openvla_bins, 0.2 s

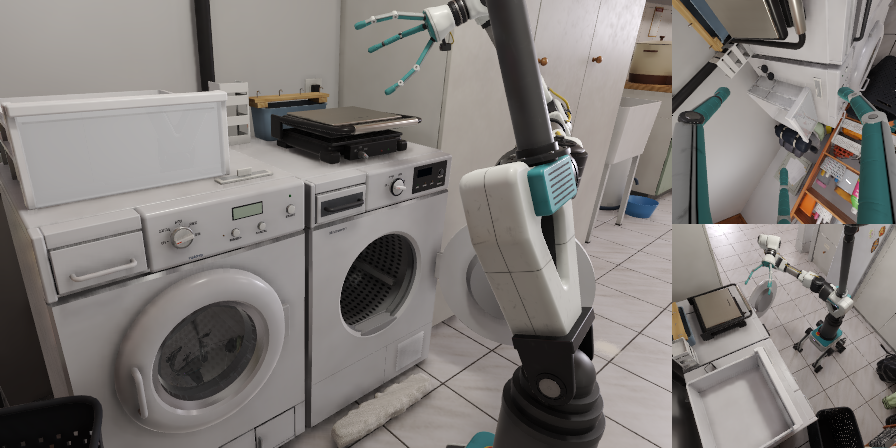R 93 -416 1152, -89 39 24, -2 49 -87, 175, tips 0 -96 200, 83 48 200, -83 48 200. Camera 1215, 3 -92 -38

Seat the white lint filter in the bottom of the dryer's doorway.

95 146 125 138 120 102 255 128 128 128 128 128 128 128 128 128
